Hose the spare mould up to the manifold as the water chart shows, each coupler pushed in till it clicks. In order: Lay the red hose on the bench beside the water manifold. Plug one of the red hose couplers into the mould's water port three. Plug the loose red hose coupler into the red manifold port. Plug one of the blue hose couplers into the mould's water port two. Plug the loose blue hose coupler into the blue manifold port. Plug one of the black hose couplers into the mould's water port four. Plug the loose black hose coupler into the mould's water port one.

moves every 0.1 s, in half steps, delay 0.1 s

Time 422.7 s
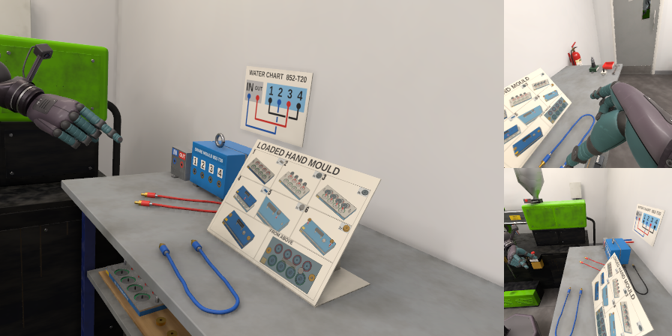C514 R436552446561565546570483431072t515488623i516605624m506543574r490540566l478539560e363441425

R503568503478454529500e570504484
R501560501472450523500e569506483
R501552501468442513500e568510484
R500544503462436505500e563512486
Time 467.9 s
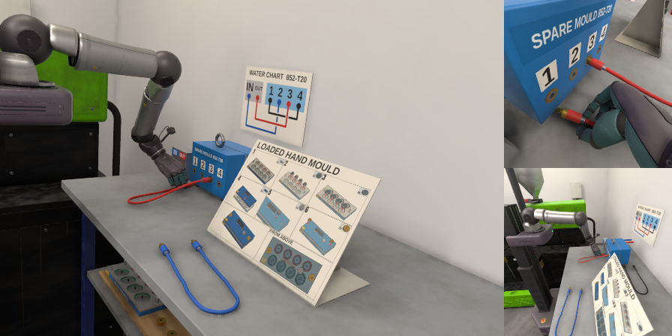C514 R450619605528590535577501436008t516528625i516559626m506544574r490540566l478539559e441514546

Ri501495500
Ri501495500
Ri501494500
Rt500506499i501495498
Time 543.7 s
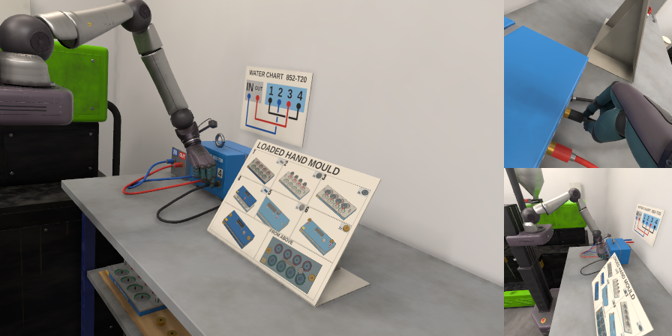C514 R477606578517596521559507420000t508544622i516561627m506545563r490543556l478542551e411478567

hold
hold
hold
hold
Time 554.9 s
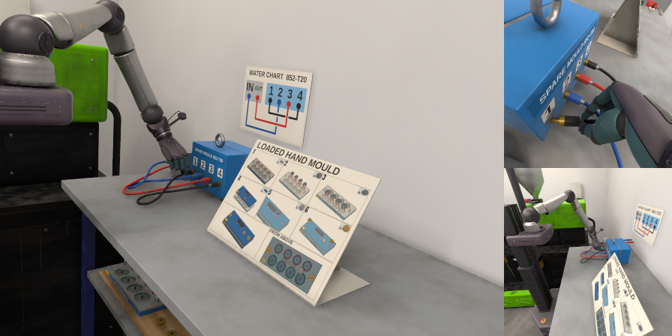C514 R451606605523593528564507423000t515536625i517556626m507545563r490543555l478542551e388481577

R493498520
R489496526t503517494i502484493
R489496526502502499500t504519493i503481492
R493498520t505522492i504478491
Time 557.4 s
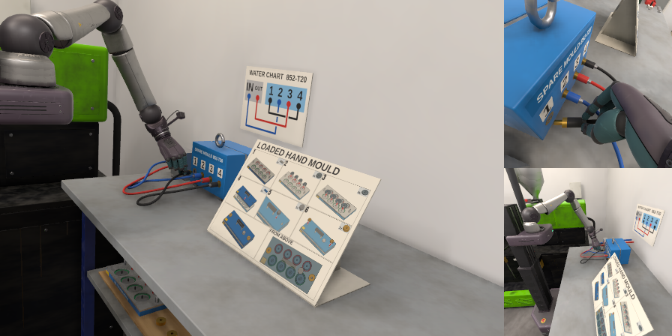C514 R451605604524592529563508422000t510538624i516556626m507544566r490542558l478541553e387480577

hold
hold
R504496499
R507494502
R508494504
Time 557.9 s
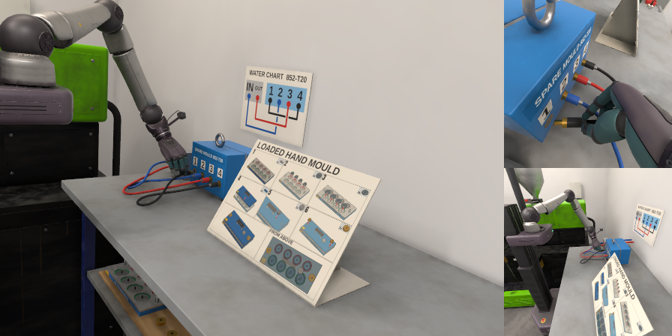C514 R451605604524592530563508422000t510538624i516556626m506544567r490541560l478540555e387480577

R508496507
R508498507
R507500510
R501500514
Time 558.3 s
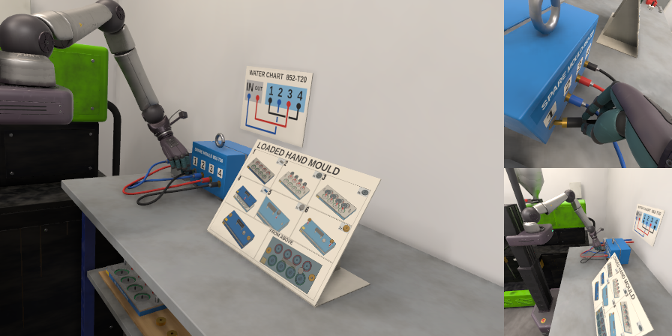C514 R453605605524592530563508422000t510538624i516556626m506544567r490541560l478540555e389481577

R493500520
R488500524l501500500
R486500528502500499500t506509498i502490497
R491500524m500499501
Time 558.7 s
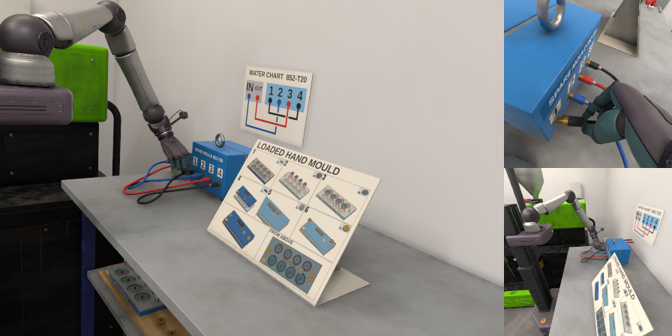C514 R452605607525593529562508422000t510539624i516558626m506545567r490541560l478540555e389482577

Rr500500501l500500501
Rm500499501
Ri502487496m500500501
Rr500500501l501500501
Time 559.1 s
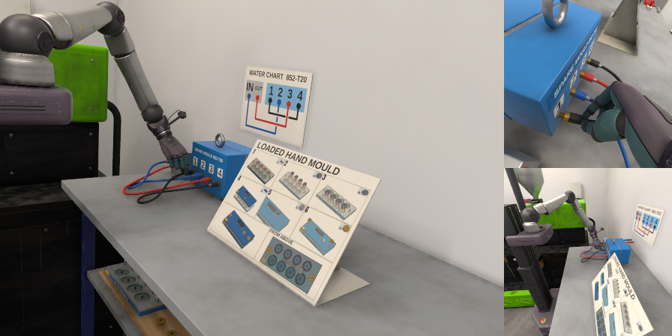C514 R450605609525593528562507422000t512542623i515559627m506544569r490541561l478540555e388482577

Rm500500501
R503498508
R504498512
R507498522m500500501
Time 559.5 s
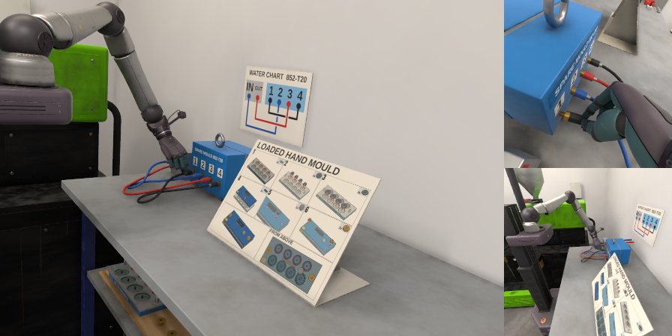C514 R450605609525593528562507422000t513543623i515559627m506544570r490541562l479540556e388483577

R510498533r500499501
R515498536e523514498
R522498539e529514496
R527498542
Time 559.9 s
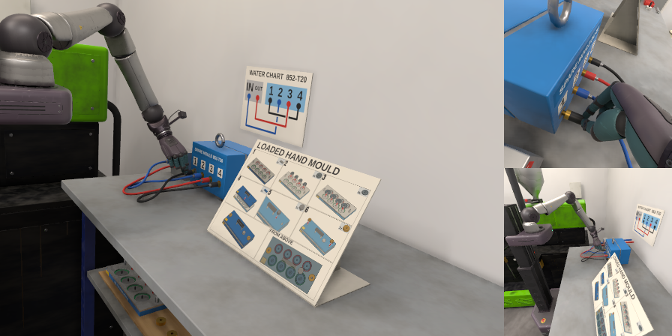C514 R450605610525593527561507421000t513545623i515560627m506544570r490540562l479540556e391484577

R522504533
hold
hold
hold
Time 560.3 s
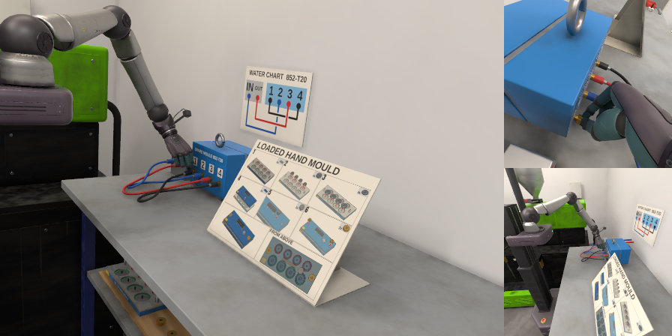C514 R454604614526592528562507422000t515545623i516558627m506544570r490540563l479540556e393485577

hold
R499506508i502489497l500500501
R500504503t501495501i501495498m500500501r500500501
R500502500t500487502i500503499m500500502r500500502l500500502
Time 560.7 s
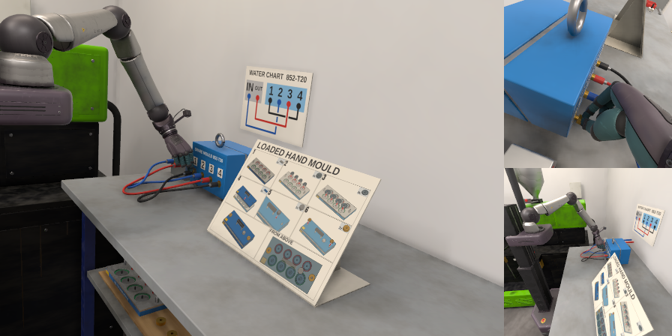C514 R454604615526592528562507422000t515545623i516558627m506544570r490540563l479540557e393485577

R500500497t500483502i499508499r500500502
Ri499509499m500500502r500500502l500500502
R499498496t500492500i499508499m500500502r500500502
R494498489i500506500l500499501
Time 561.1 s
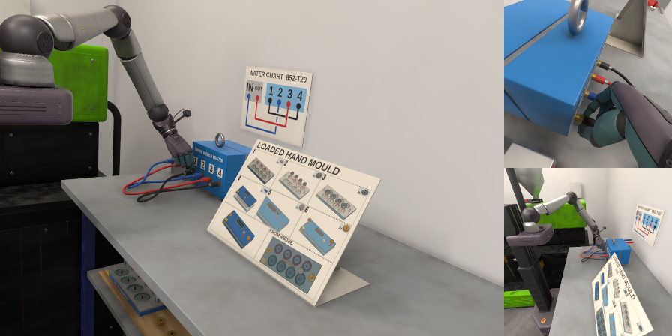C514 R454604615525592529562508422010t515529625i515565625m506544573r490540565l478540559e393484576

R489498486
Ri500500501
R491498492i500498500
hold
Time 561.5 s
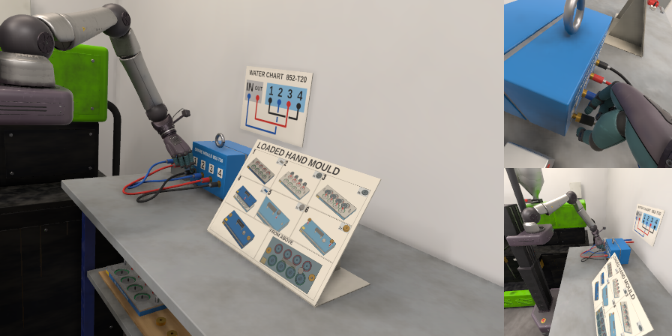C514 R453604613525592530562508422014t515527624i515569626m506544574r490540566l478539559e392483576

hold
hold
R490514477t500505500i500496500
R482526459
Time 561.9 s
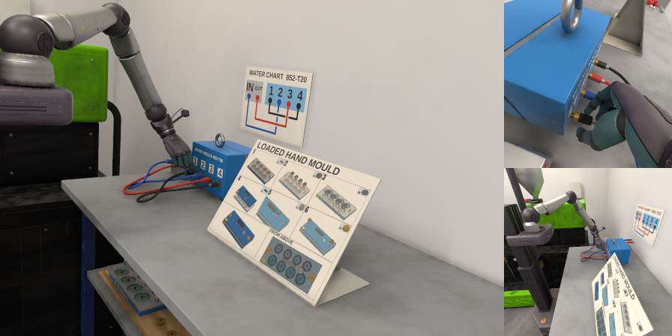C514 R453604613525592530562508422013t515527624i515567625m506544574r490540566l478539559e392483576

R482526459i500501500
Rt500504500
R495504486t500504500
Rt500504500
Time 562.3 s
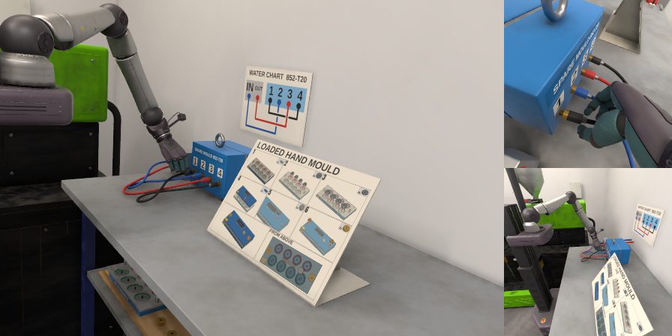C514 R450608608525592530562508422008t515533624i516567625m506544574r490540566l478539559e390483577

Rt500504500
Rt500504500
Rt500504500
Rt500502499i500498500
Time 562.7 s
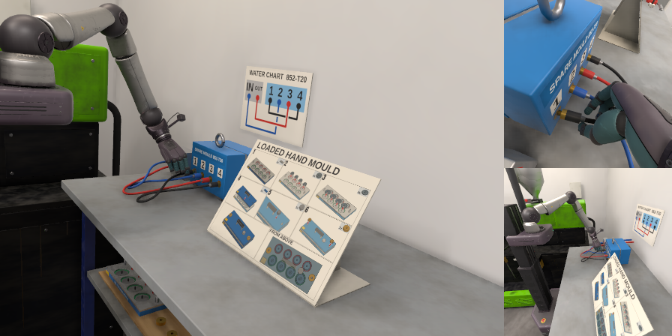C514 R450608608525592530562508422004t515537625i516568625m506544574r490540566l478539559e390483577

Rt501510496i501489497m500500498r500500498l501500499
Rt502520492i503480494m500500497r500500497l501500497
Rt503526488i504475490m500500497
Rt502522490i503482493m500500497r500500497
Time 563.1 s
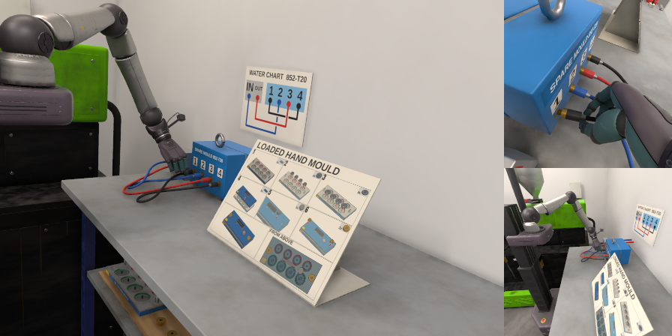C514 R450608608525592530563508422000t516541623i517560623m506544572r490540564l479539558e390483577

R503498500t503526487i503478490m500500497r500500497l501501497
R505498514t503531483i503473486m500500497
R510498523i504472486m500500497r500500497
R513496528t505531483m500500497r500500497l500500498
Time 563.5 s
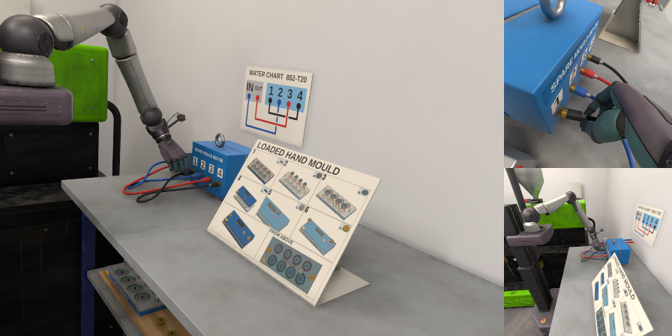C514 R450608608525592529562508422000t515543622i516559623m506544568r490540561l479540555e391484577

R520496530m500500497l500500498e510518503
R523492528t506523487m500500497r500501497l500500498
R526488528m500500497l500501498
Rm500501498
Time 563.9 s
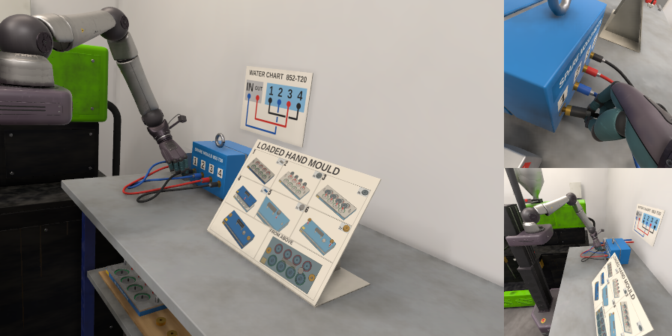C514 R450609610525593528562507422000t511552619i517556622m506544565r490541558l479540552e392487577

Rm500501498r499501499
Ri505475487l500501499
Rr500501499
Rr500501499
Rr500501499
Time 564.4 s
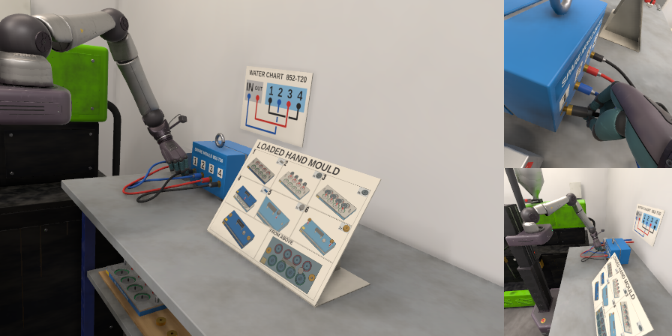C514 R450610611524593528561508421000t509554618i516556622m506546563r490542556l478542551e392487577

R520486520t510517491i505476488l500500501
R515488514t508504498i502486494m500498503r500499502l501499502
R508492507t507484505i500502501m500496506r500498507l501498505
R503496500t506474507i499510503m500498510r500498506l501498507
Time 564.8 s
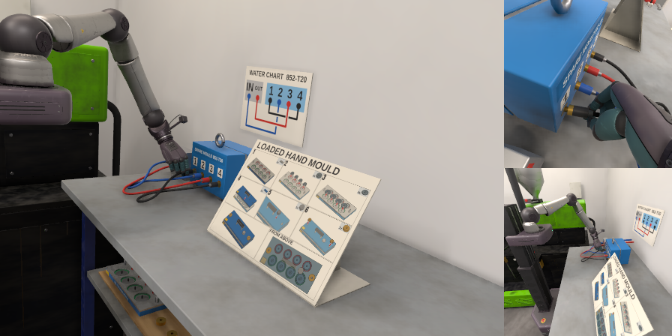C514 R451610611525593528561508421000t509553618i516557623m506545564r490542557l478541552e392487578

R498498497t506475506i499510502r500499505l500499506
R493500490t503483503i499507501r500500504
R490500487t501494500i499503500l500500502
R488496487t500499500i499500500m500501501r500500502
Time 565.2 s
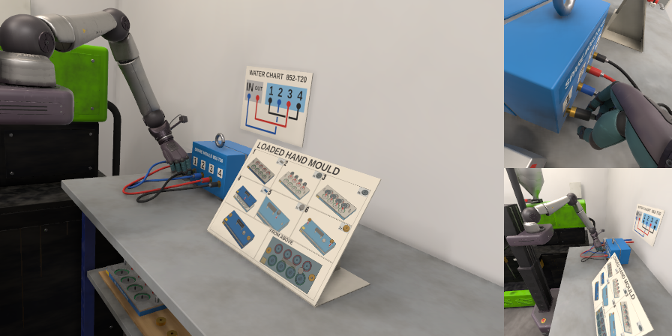C514 R451610611525592529562508422013t515527624i515568625m506543573r490540564l479539558e391486578

R488498487i500498500r500500502
R490498490m500500501
hold
hold
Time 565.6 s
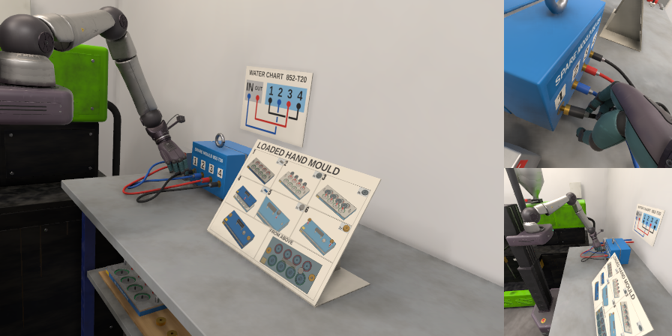C514 R449610609525592530562508422013t515527624i515566626m507544574r490540566l479539559e390485578

hold
R503490490t500504500i500496500
R508482484t500505500i500494500
R508482484t500505500
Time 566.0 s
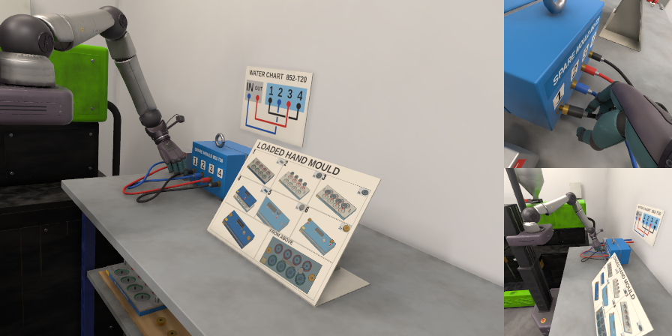C514 R450609609525592530562508422009t515530624i515563626m507543574r490540566l479539559e390484577

Rt500505500i501494500
Rt500504500i501494500
R500496497t500504500i501494500
Rt500505500i501494500
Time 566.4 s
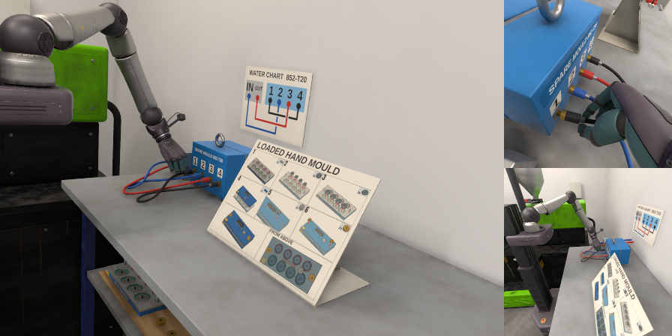C514 R450607608525592530562508422000t515535624i516557626m506543574r490540566l479539559e390483577

Rt500505500i500499499
Rt500507498i501491497r500500499
Rt502519493i504479492m500500497r500500497l500500498
Rt503527488i506469486
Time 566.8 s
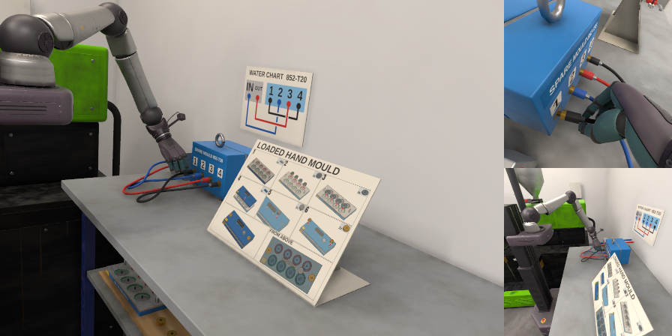C514 R450607608525592529562508422000t515537625i519557626m506543574r490540565l479539559e390483577

Rt503529487i503468484m500500497r500500497l501500497
Ri497472485m500500497r500500497
Rt506526488i503471485m500500497l501501498
Rm500500497r500500497l500500498
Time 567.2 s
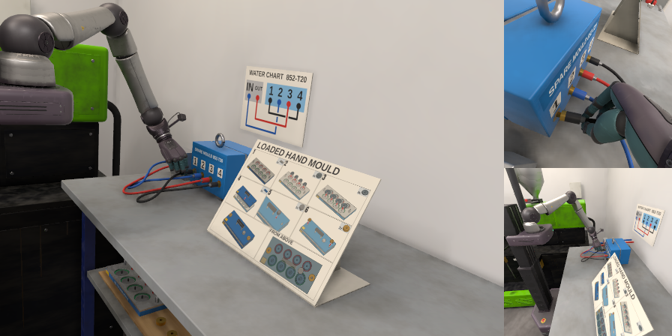C514 R451607608525592529562508422000t511540623i517553626m506543569r490540562l479540556e390483577

Rt506518492i503478490m500500497r500500497l500500498
Rt505511497i502486495m500500497l500500498
R500500503t506515494i503482492m500500497r500501497l500501498
R504502515t506517494i503480492m500500497l500501498
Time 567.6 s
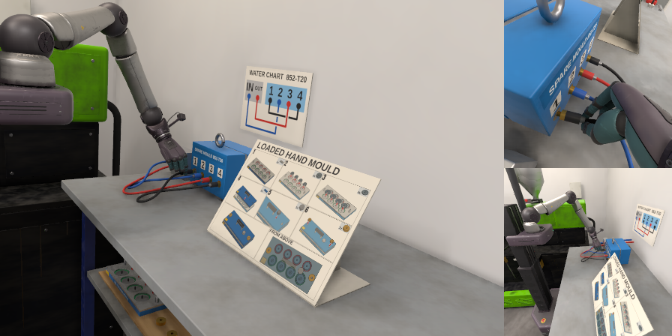C514 R450607608525592530562508422000t510539624i516554626m507544566r491540559l479540553e390483577

R508504524t506516494i503481492l500501498
R513502528t507520492i505477490m500501498r499501499
R517498530t507523490i505473487r499501499l500501499
R524494532t507526488i503469484
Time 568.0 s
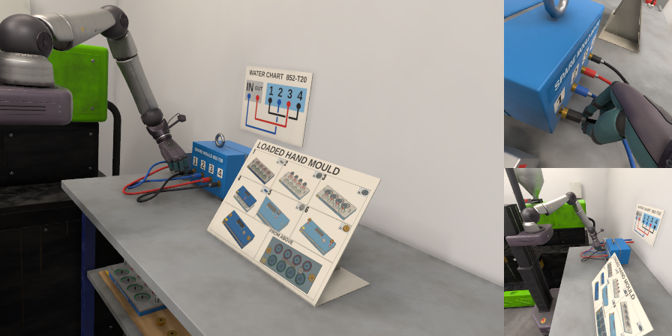C514 R450608610525593529562508422000t509541623i516554626m507544563r490542557l478541551e392485577

R524496529t510529486i507466481r500501499
Rt511531484i508463478r500502499
Rt512531484i509462477
Ri508462477
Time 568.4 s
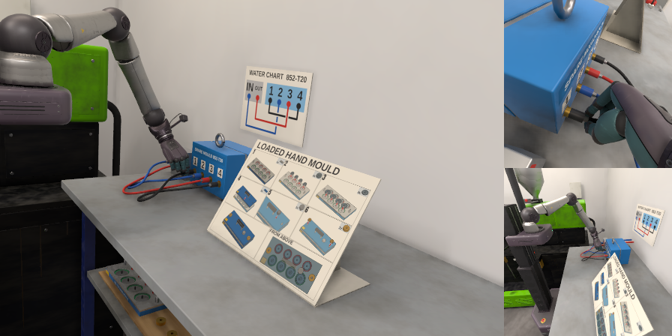C514 R451609611525593528561507421000t508544621i516554626m507545563r490543556l478542551e393486577

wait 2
R510494513e492502503
R505494506
R500494500
R495496496
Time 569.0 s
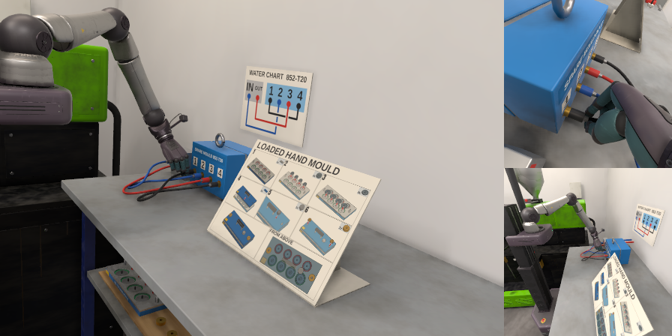C514 R451609611525593529562508422000t508544621i516554626m507545563r490543556l478542551e392486577

hold
hold
R500496500
R504496502
R505496504
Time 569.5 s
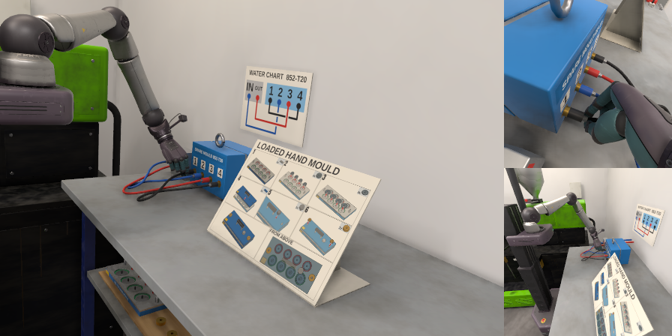C514 R451609611525592529562508422000t508544621i517554626m507545563r490543556l478542551e391485577

hold
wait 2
R501496502t510525487i506467481r500499501
Rt508507497i502487493m500500502r500498503l501499503
Rt507484502i499511499m500499507r500499505l501498507
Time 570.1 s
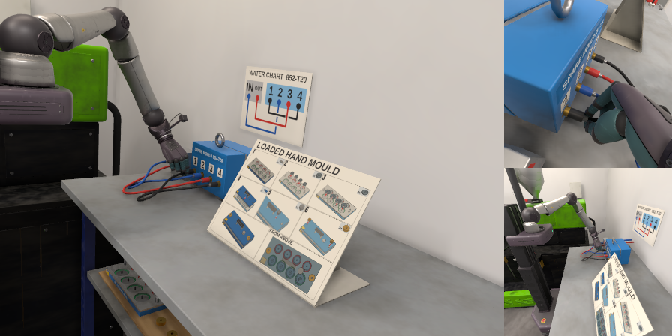C514 R451609611525592529562508422000t508544621i517554626m507545563r490543556l478542551e392486577

Rt507476503i499520500r500498506l500498505
Rt506473503i499523500r500499504l500499503
Rt501485502i499519500m500500502r500500502l500500502
Rt500495501i499505500m500500505r500500502
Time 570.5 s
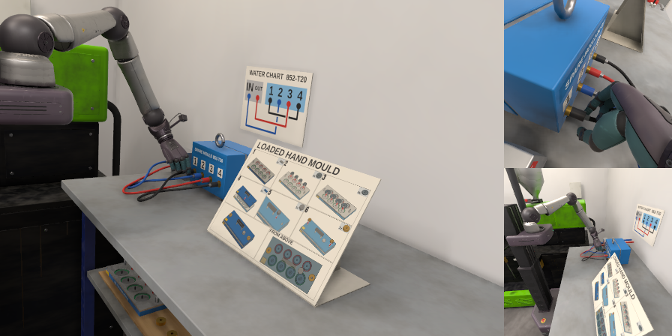C514 R451608612525592530562508422023t516520624i515574625m507544570r490541562l478540557e391485577

R499494496i500499500r500500502
R495470494i500496500r500500502l500500501
R492442486t500501499r500500502
R490416467e483418478
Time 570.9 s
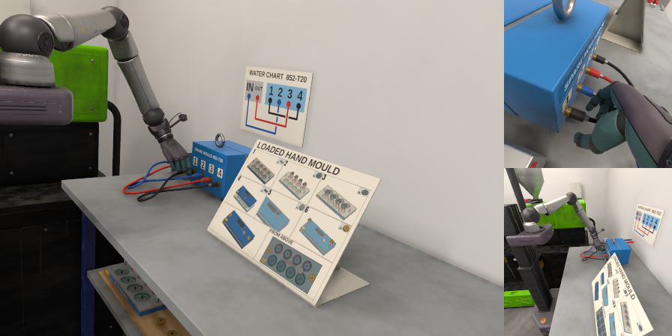C514 R451607611525592530563508422026t515519625i515575625m507543575r490541565l478540559e391482577

R493404445501498502500r500499501l501499501e480402467
R502416416501496502500
R510434390503494500500
R517450372503494500500
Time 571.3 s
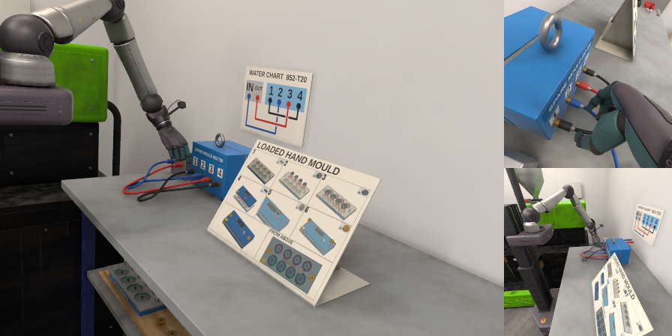C514 R450593603524592531564509423025t515519624i515575625m507543575r490540566l479539560e388467571

R519460366504494502500
R520464364504494502500e475452476
R519464363504492502500e465466486
R519464363503492500500e452482499
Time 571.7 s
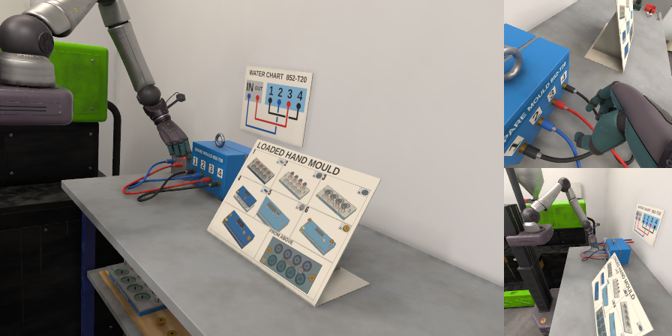C514 R454586582522592533566511426025t515519624i515575625m507543575r490540566l479539560e384458567

R519464363503494500500e435508514
R520468360504494502500e416546535
R521466362504494502500e409584551
R520464367504494502500e425604554
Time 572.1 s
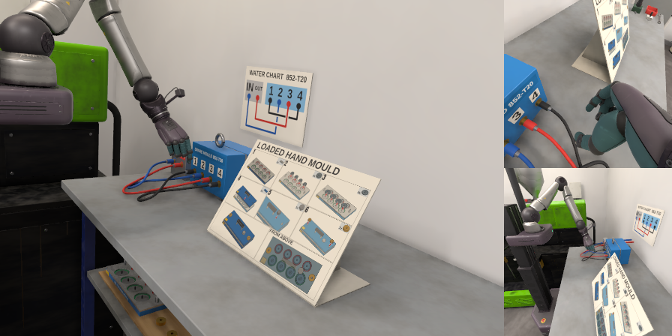C514 R457582560520591536569513429025t515519624i515575625m507543575r490540566l479539560e372463571

R521462374504494499500e458602547
R519466388504494499500e494586535
R516470408504494499500e515564524
R511480439e518538514
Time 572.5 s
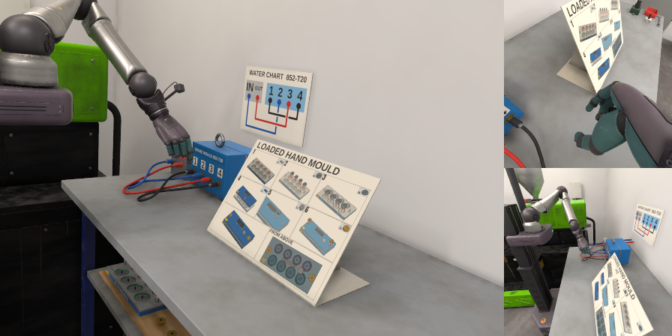C514 R460576541518590538571515432025t515519624i515575625m507543575r490540566l479539560e368477578

Re512520506
hold
R500498493
hold
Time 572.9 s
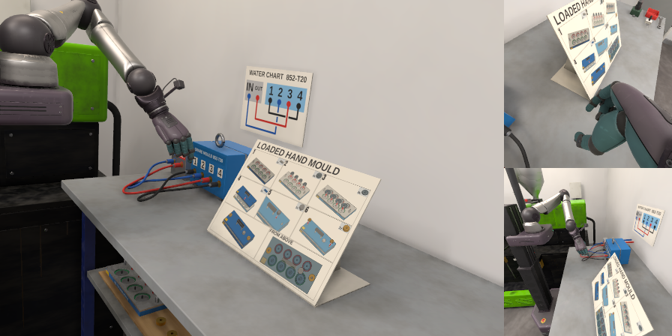C514 R461574536518590540572515433025t515519624i515575625m507543575r490540566l479539560e370480578

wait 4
R499500496
hold
hold
hold
R483500518504492499500
R464500539510486497500
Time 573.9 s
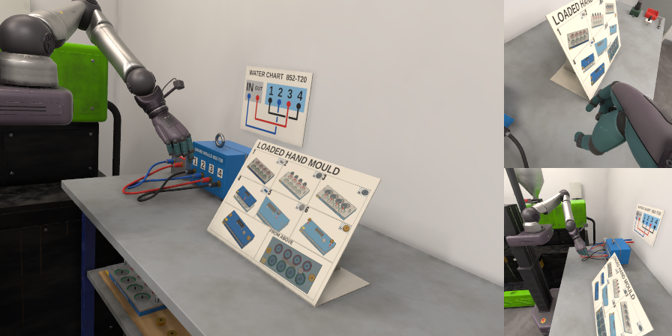C514 R461574536518590540572515433025t515519624i515575625m507543575r490540566l479539560e370480579

R442500566516478498500
R431500582520472497500
R425500589523470498500
R425502589523470498500
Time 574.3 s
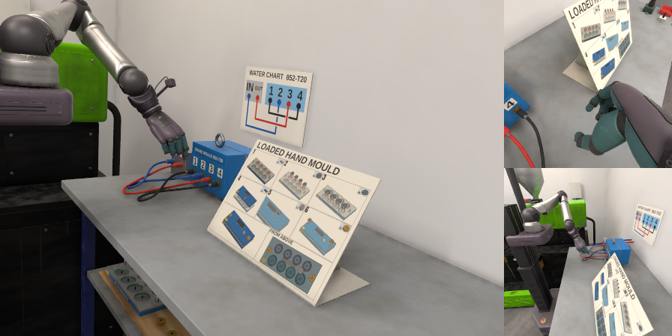C514 R452575547514586549580519443025t515519624i515575625m507543575r490540566l479539560e356483578

R432502579520472497500
R442500566518476497500
R462500543
R481498522507492500500
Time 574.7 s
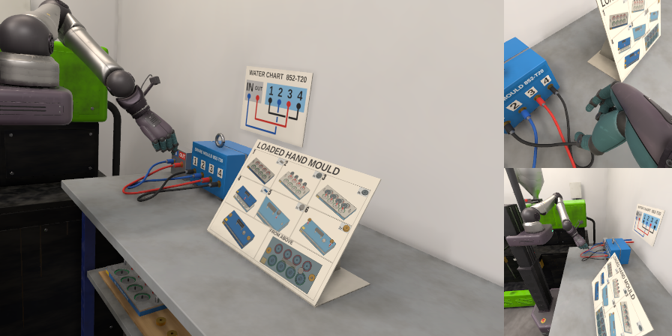C514 R441575560508580559588523458025t515519624i515575625m507543575r490540566l479539560e344486576

hold
hold
hold
hold
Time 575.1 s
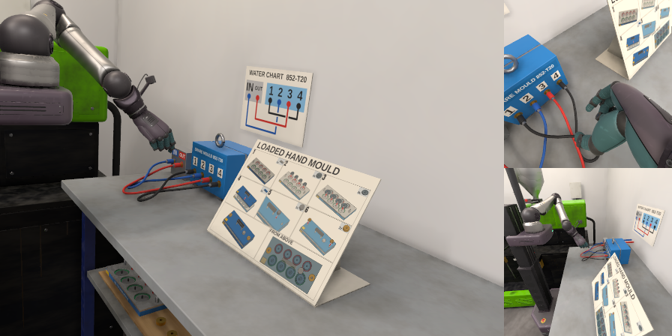C514 R440575562506579561589524460025t515519624i515575625m507543575r490540566l479539560e343486576

hold
hold
hold
hold
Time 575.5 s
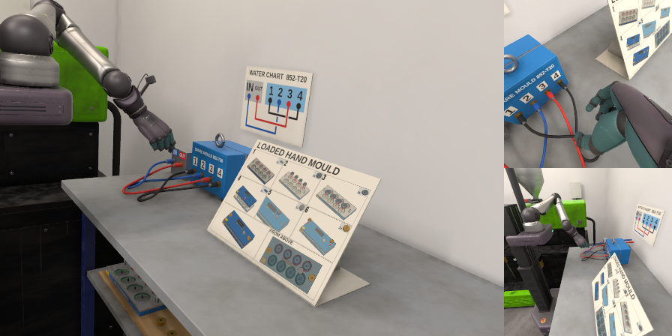C514 R440574562506579561589524460025t515519624i515575625m507543575r490540566l479539560e344486576

hold
hold
hold
hold
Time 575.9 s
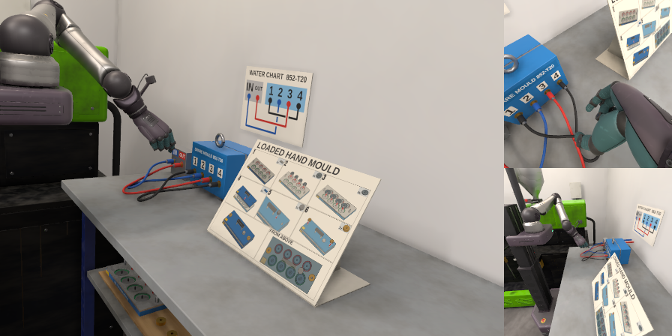C514 R440574562506579561589524460025t515519624i515575625m507543575r490540566l479539560e344486576

done
